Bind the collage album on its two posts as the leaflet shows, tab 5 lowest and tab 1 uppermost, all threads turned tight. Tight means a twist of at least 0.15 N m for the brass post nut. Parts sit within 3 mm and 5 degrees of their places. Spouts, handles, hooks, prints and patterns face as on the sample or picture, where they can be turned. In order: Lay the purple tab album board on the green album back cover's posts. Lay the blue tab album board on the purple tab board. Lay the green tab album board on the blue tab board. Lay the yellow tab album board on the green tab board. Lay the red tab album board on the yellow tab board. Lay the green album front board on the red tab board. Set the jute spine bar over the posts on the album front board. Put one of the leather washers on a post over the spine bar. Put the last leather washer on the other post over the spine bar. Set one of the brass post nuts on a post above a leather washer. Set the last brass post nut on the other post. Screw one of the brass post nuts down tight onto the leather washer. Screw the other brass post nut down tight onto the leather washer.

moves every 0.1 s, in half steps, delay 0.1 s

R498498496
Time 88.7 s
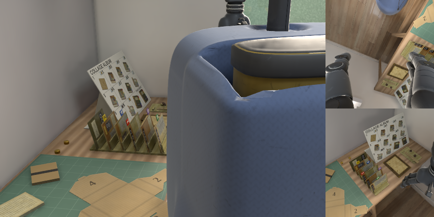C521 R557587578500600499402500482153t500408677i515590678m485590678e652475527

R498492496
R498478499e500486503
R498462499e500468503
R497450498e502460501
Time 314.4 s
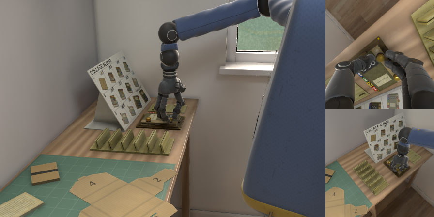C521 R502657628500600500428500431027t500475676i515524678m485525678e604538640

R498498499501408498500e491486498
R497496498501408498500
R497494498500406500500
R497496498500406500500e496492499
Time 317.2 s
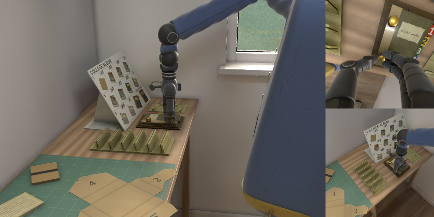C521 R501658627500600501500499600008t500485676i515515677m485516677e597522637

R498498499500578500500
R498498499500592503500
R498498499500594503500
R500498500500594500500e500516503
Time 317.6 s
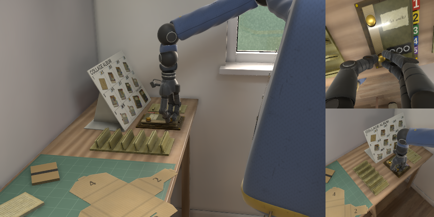C521 R501658627500600501556500583008t500485676i515515678m485516677e599527639

R500498500500596500500
R500498500502596501500
R500498500502596501500e503516502
R503498500499594502500
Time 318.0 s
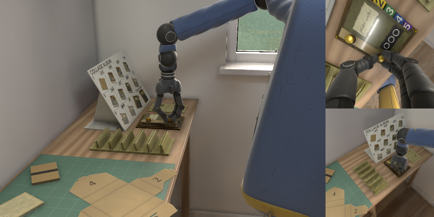C521 R500658628500600501597500524008t500485676i515515678m485515677e600531639

R503496500499592502500e500502500
R503498500502590501500
R503498500502590501500e502510501
R503498500499592502500
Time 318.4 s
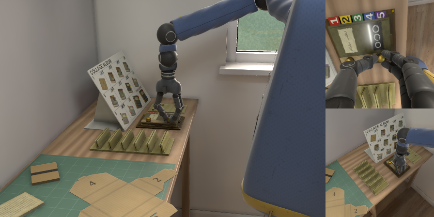C521 R500658628500600501590501455008t500485676i515514678m485515677e600532639

R504498498499594502500
R504498498500594500500e506512502
R504498498500596500500
R504496495502596501500
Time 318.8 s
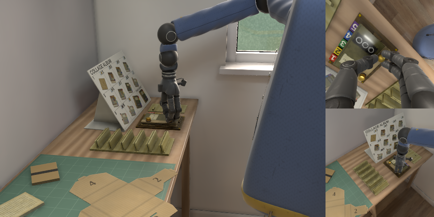C521 R501658629500600500538500407007t500485676i515514678m485515677e602535640

R505496497502594501500e506516502
R504498495500594500500
R504498495499596502500e504512501
R504498495500596503500
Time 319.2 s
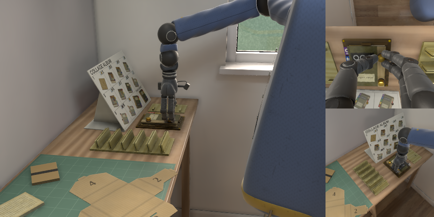C521 R502658629500600501466501406007t500485676i515514677m485515677e603538640

R504498495502596501500
R502498494500596500500e502510501
R502496494499594502500
R502496494500594500500
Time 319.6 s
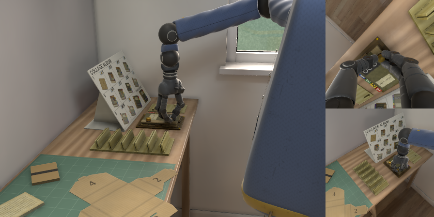C521 R502658628500600501412500453007t500485676i515514678m485515677e604540640

R502498494500594500500
R501498493502592501500e502510501
R501498493502592501500
R499498494499594502500t500512495i500491496
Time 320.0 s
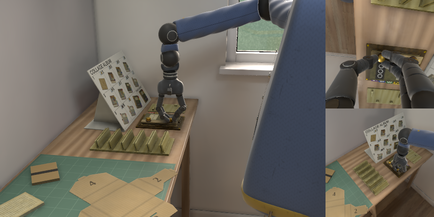C521 R502658628500600501402500522007t500485676i515514678m485516678e605542641

R499496494499596502500t500505498i500496499m500496499e500512500
R499496494502596501500t500499500i500501500m500501500
R498496496502564501500t500498500i500501500m500502500e496496499
R500494497500508500500t500497500i500502500m500503500
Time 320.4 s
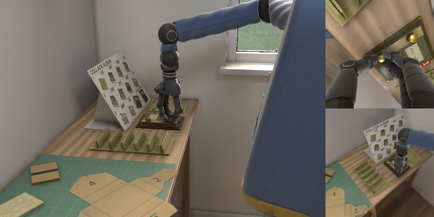C521 R502658627500600501440499580010t500484676i515516678m485517678e605544641

R501494498500458500500t500496500i500504500m500504500e500490500
R503496500500424500500t500493500i500508500m500507500
R503494500501408498500i500508500
R503496500501404498500t500495501i500505500m500503500e498490499
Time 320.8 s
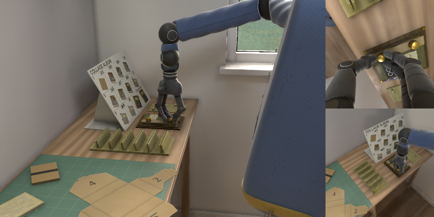C521 R502657627500600501415499552021t500478676i515521678m485522678e605542641

R500494500498404499500
R500494500500406497500
R500496500501406498500t500499500e496488499
R499498502500404500500
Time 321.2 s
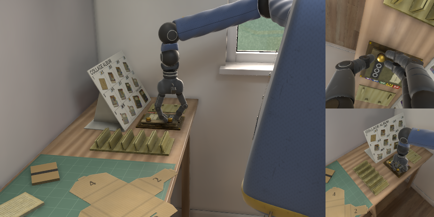C521 R502657628500600501402500482027t500475677i515525678m485524678e604540640

R499496502500404500500
R500496500501404498500e493494499
R498496499501406498500
R497496498501406498500e491488498
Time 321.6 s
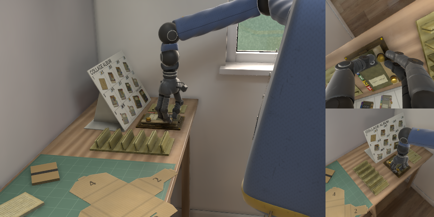C521 R502657628500600501439501420028t500474677i515525678m485524678e604537640

R498498499501404498500
R497496498500404500500e496492499
R497496498498406499500
R497496498501406498500e491486498
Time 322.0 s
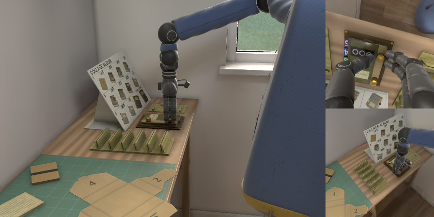C521 R501657629500600501508501400028t500474677i515525678m485524678e603534640

R498498496501404498500
R498496496501404498500
R498496496500406500500e494488498
R499498494500406500500
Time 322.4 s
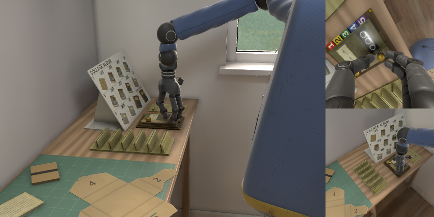C521 R501657628500600501573501431028t500474677i515525678m485524678e601531639

R499496494501404498500
R499496494501404498500e491490498
R499496494498404499500
R502498494498404499500e492484497
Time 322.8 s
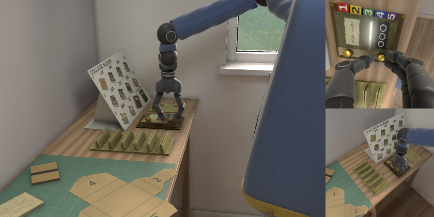C521 R500657628500600501600500497028t500474677i515525678m485524678e599528639

R502498494500406500500
R501496496501406498500
R504498495501404498500t500505500i500495500m500495500
R501498496500404500500e497486498
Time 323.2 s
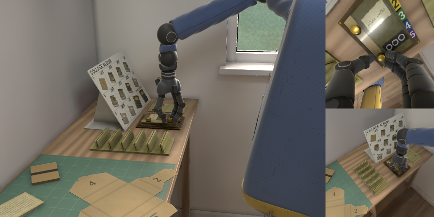C521 R501657627500600501576499565028t500475677i515524678m485524678e598524638

R504498495500406500500t500505500i500495500
R504498495501406498500t500505500i500495500m500495500
R502498497501406498500t500505500i500495500m500495500e492486497
R501496498500434500500t500505500i500495500m500495500
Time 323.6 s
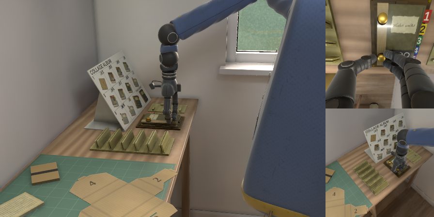C521 R501658627500600501513499599015t500481677i515519678m485518678e597521637

R502496497500472500500t500505500i500494500m500501500
Rt500503499i500497499m500497499
Rt500508496i500492496m500493497
R500498497500502500500t500511494i500491495m500490496
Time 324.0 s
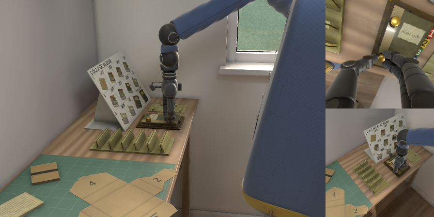C521 R501658627500600501492499600011t500484677i515517679m485517678e597519637

R500498497500514500500t500517492i500486494m500486495e503524505
R500496497500532500500t500520490i500484493m500484493e511538509
R500498497500556500500
R498498499500580500500m500485494
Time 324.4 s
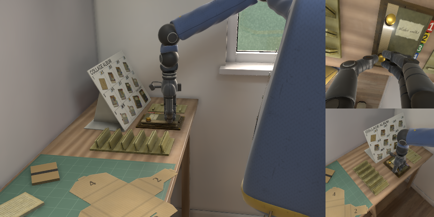C521 R501658627500600501510499600007t500485676i515515677m485515677e598523638

R498496499502592501500t500521490i500483493m500484494
R498498499500594503500t500524488i500481492m500482492e503516502
R500496500499594502500t500528485i500477490m500478490
R500496500499596502500
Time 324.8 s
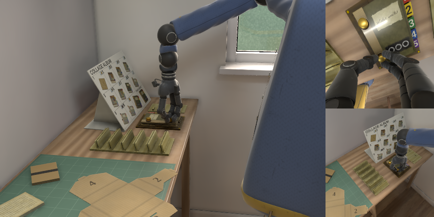C521 R500658627500600501571500570006t500486676i515515677m485514677e599527639

R500498500502596501500
R502496501502596501500m500479491e503516502
R503496500499594502500
R503496500499592502500
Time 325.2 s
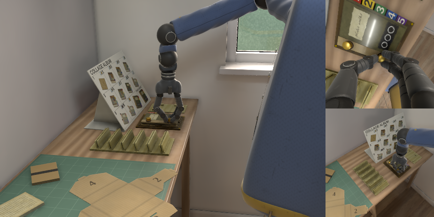C521 R500658628500600501600500505006t500486676i515514677m485513677e600530639

R504496501502590501500e500502500
R506496499502590501500
R506496499500592500500e502508501
R506498499500594500500
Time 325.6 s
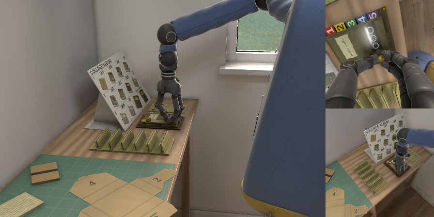C521 R500658628500600501580501439006t500485676i515514677m485513677e601532639

R506498499502596501500
R507498498500596503500e509516502
R508496496499594502500
R507496495500594500500
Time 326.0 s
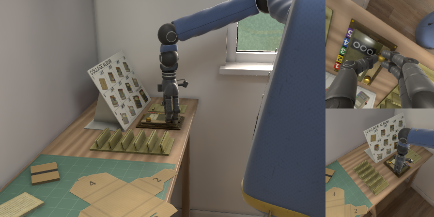C521 R501658629500600501519501402006t500485676i515514677m485513677e602535640

R507498495500596500500e502518501
R507496495500596500500e504510501
R506496492502594501500e504512501
R506496492502594501500e504514501
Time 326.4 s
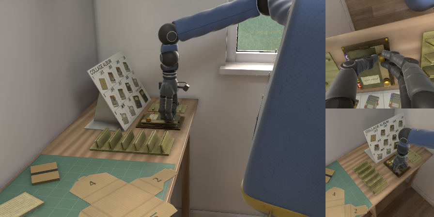C521 R502658629500600501448500414006t500486676i515514677m485514677e604537640

R505496494500596500500e502512501
R503498492500596500500e503518502
R503498492500594500500e503516502
R502496491499594502500e500512500
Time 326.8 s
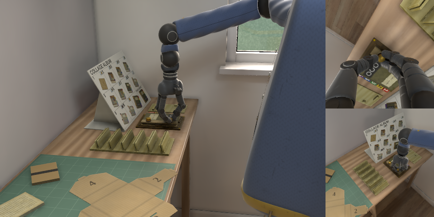C521 R502658628500600501404500471006t500486676i515514677m485514677e604540640

R502498491499596502500e504512501
R501496493500596500500e497514500
R499496492500594500500t500522488i500482492m500483492
R498496493500594500500t500509496i500493497m500493497
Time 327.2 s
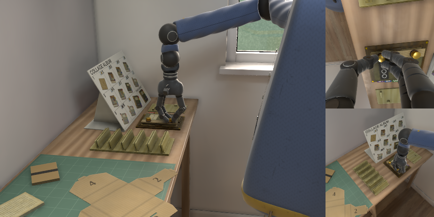C521 R502658628500600501409500542006t500486675i515514677m485514677e605542641

R498494493500594500500t500499500i500501500m500501500e499510502
R499494494502554501500t500498500i500502500m500502500e496486499
R500494497502496501500t500497500i500502500m500502500e494470498
R501494498500450500500t500496500i500503500m500503500e494480498
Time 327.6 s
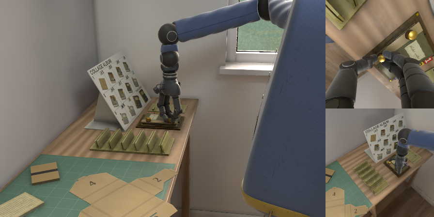C521 R502658627500600501440499580011t500484676i515517678m485517678e604542641

R503494500498420499500t500492500i500507500m500507500
R503494500498406499500i500508500m500508500
R502496501501404498500i500505500m500507500e500492500
R500496500501406498500t500498501m500502500
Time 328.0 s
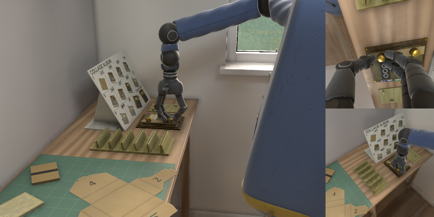C521 R502657627500600500405500532025t500476676i515524678m485523678e604539640

R500496500501406498500e496488499
R500496500500404500500i500499500
R500496500500404500500e494490498
R500498500501404498500
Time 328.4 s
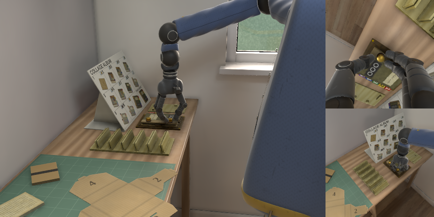C521 R502657628500600501408500460027t500475677i515524678m485525678e604536640

R500496500501404498500
R498496499501406498500e491488498
R497496498501406498500
R497496498500404497500
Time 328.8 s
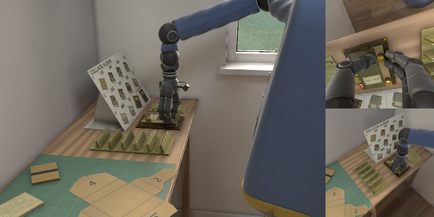C521 R502657628500600501458501409027t500475677i515524678m485524678e603533640

R498496499500406497500
R498496499500410500500
R498496499500412500500
R498496496500410500500
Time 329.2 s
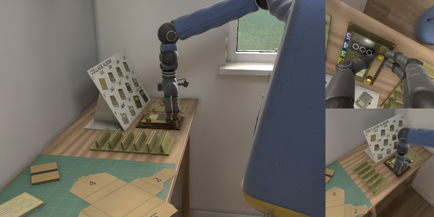C521 R501657629500600501528501404027t500475677i515524678m485524678e601531639

R497496495501406498500e491490498
R498498496501404498500
R499496494500406500500e492484497
R499496494500406500500
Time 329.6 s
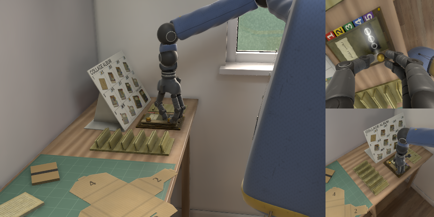C521 R501657628500600501584500446027t500475677i515524678m485524678e600529639

R499496494501404498500
R499498494501404498500
R499496494500404500500e492486497
R502496494500406500500
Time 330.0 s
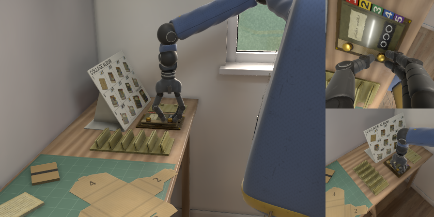C521 R500657628500600501599500516027t500475677i515524678m485524678e598526638

R504496495501406498500
R504498495501404498500t500506500i500495500m500495500e488486496
R502500494500404497500
R501498496500406497500t500506500i500495500
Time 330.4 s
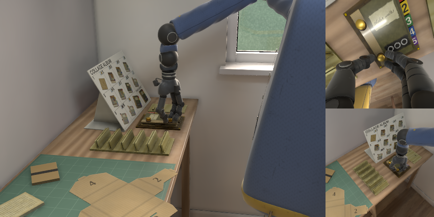C521 R501657627500600501562499578023t500477677i515522678m485523678e597521637

R502498497500406500500t500506500i500495500m500495500e495486496
R504498498500406500500t500506500i500495500m500495500
R504496498500434500500t500506500i500495500m500495500
R502496497500472500500t500503499i500498500m500499500
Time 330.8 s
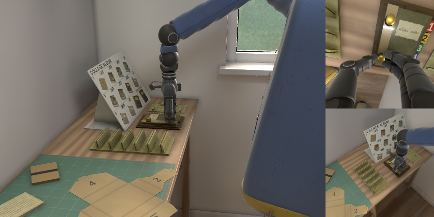C521 R501658627500600501498499600011t500484677i515517678m485517678e596517636

Rt500514493i500489495m500491496
Rt500524487i500480491m500482492
Rt500530483i500475488m500477489
R500496497500514500500i500477489e502516504
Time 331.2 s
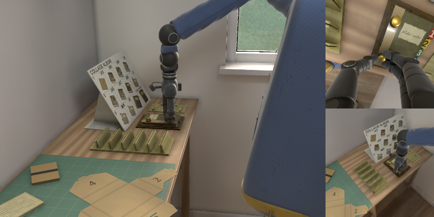C521 R501658627500600501492499600007t500486676i515516678m485516677e596517636

R500496497500532500500i500477489m500477490
R498498499500556500500
R498496499500580500500m500478490
R498496499502592501500
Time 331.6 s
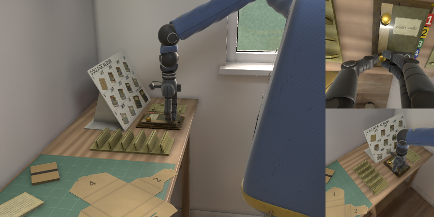C521 R501658627500600501524499597006t500487676i515515677m485515677e596520637

R498496499502594501500e506520505
R498498499499596502500
R500496497499596502500
R501496498502596501500e505518504
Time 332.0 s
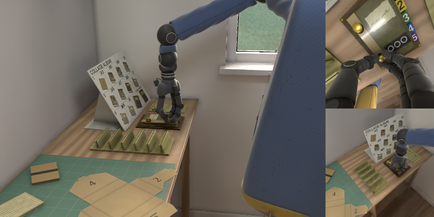C521 R500658627500600501583500556006t500487676i515515677m485515677e597524638

R503498500502596501500
R503496500499594502500e503516502
R504496501499594502500
R504496501500596500500
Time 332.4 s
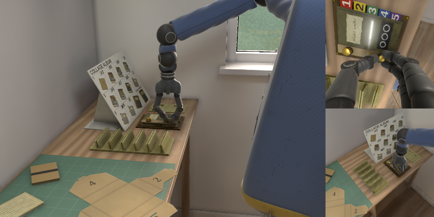C521 R500658628500600501599500487006t500487676i515515677m485515677e599528639

R504498498502596501500
R504496498502596501500e508518503
R507496498499594502500
R505496497499594502500e506516502
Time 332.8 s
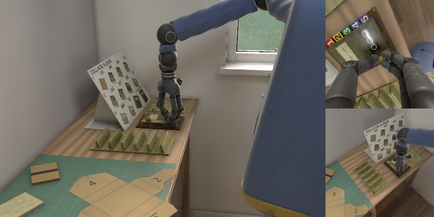C521 R500658629500600501565501424006t500486676i515515677m485515677e600532639

R505496497502596501500
R505496497502596501500e504512501
R507496495499594502500
R505496494499594502500
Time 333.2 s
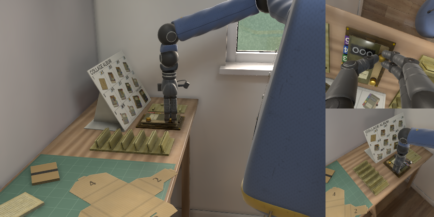C521 R501658629500600501497501400006t500487676i515515677m485515677e602534640

R505496494500596500500e503516502
R505496494500596500500e502510501
R503496492502594501500e502514501
R503496492502594501500e504516501
